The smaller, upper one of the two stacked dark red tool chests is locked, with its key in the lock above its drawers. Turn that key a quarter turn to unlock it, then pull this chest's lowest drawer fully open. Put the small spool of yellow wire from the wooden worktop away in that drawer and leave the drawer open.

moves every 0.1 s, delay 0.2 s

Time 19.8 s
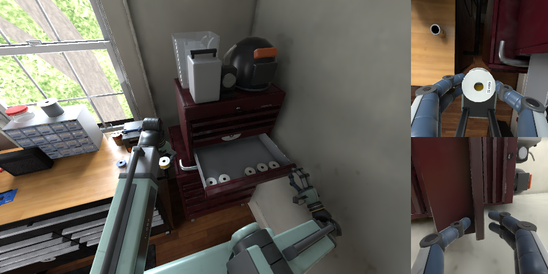C544 R606659358471479593506402480032t500475645i512524647m488524646e604660293 L453649363496599511595500532047t500532645i512468646m488468646e453595332

R509499468 L564488495
R510499465 L563489496
R509499468 L562490499
R507499474 L562492502
R504499484 L562497507500501499500
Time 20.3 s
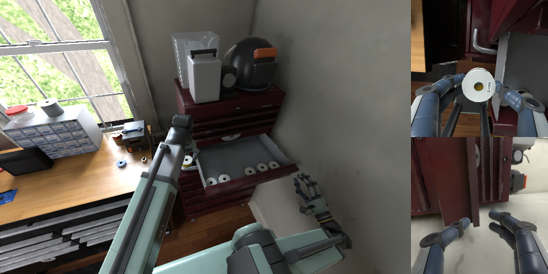C544 R610659347471479593506402480032t500475645i512524647m488524647e606659285 L481644362496599511595500532047t500532645i512468646m488468646e475591332

R501499492 L562502512
L560508517501502500500
L556513519502502501500
L546522516
L533530512502501500500
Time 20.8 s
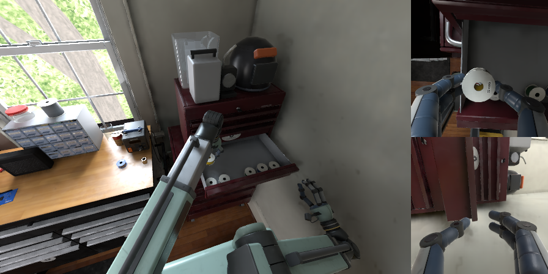C544 R611659341471479593506402480032t500475645i512524647m488524647e607659280 L507645367496599511595500531047t500532645i512468646m488468646e497590337

R499499500 L518539507
L508545504
L501544501
L499539500
L499530500
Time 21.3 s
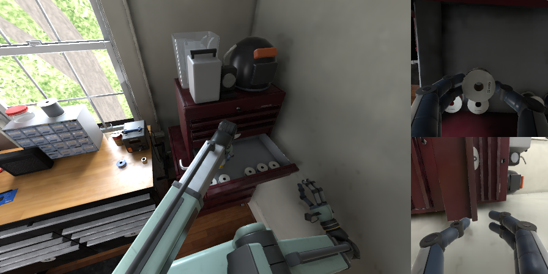C544 R611660341471479593506402480032t500475645i512524647m488524647e607660280 L518660371495599513595500530047t500532645i512468646m488468646e509601341

L499523500
L499515500
L499509500t500482495i500515497m500515497
L499504500t500494499i500505500m500505500
Lt500501500i500499500m500499500
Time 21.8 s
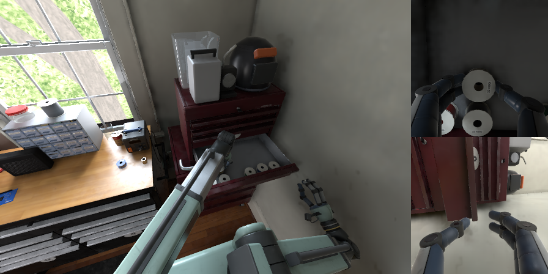C544 R611660341471479593506402480032t500475645i512524647m488524647e607660280 L518671371496599513595500530047t500532645i512468646m488468646e509611341

Lt500503500i500497500m500497500
Lt500505500i500495500m500495500
Lt500508500i500493500m500492500
Li500495500m500494500
Lt500504500m500497500
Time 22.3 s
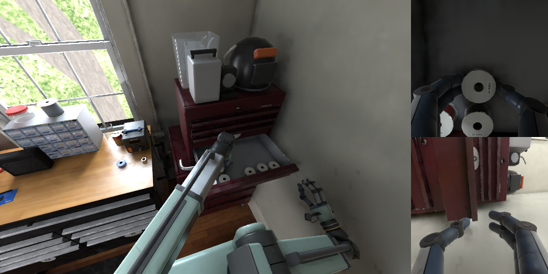C544 R611660341471479593506402480032t500475645i512524647m488524647e607660280 L518672371496599513595500530055t500536645i512464647m488464646e509612341

hold
hold
L499496500t500502500i500498500m500498500
L499491500
L499481500
L499471501
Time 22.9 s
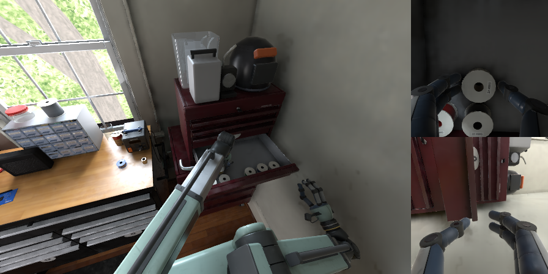C544 R611660341471479593506402480032t500475645i512524647m488524647e607660280 L518671371496599513595500530066t500542645i512459647m488459646e509612341

L499460501
L499451501
L499444500
L499442500
L499451500
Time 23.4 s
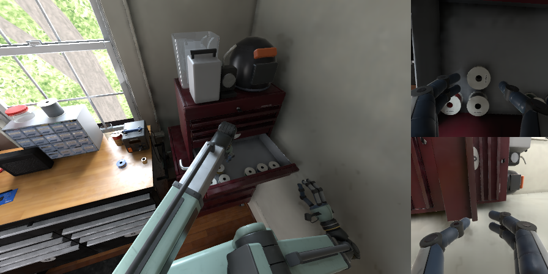C544 R611660341471479593506402480032t500475645i512524647m488524647e607660280 L518657371496599513595500530068t500543645i512458647m488458646e509602341

L499465500
L499480500
hold
hold
hold
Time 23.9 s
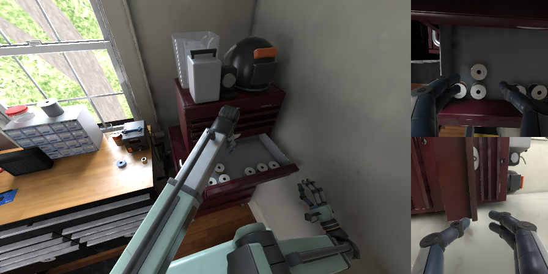C544 R611660341471479593506402480032t500475645i512524647m488524647e607660280 L518640371496599513595500530068t500543645i512458647m488458646e509587342

hold
hold
hold
L498500501
hold
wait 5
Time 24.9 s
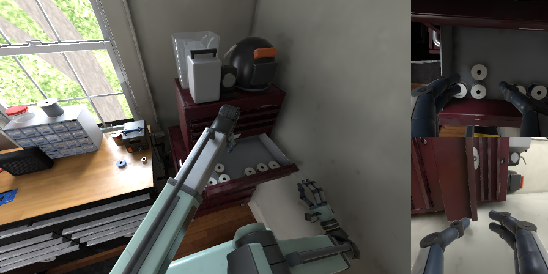C544 R611660341471479593506402480032t500475645i512524647m488524647e607660280 L518640371496599513595500530068t500543645i512458647m488458646e509586342

hold
hold
hold
hold
hold
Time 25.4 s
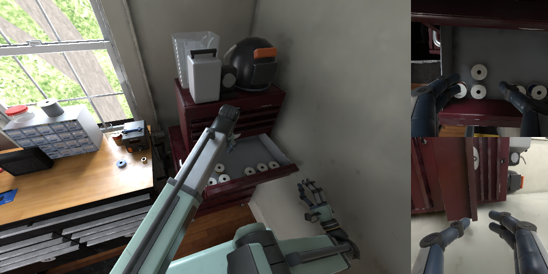C544 R611660341471479593506402480032t500475645i512524647m488524647e607660280 L518640371496599513595500530068t500543645i512458647m488458646e509586342

done
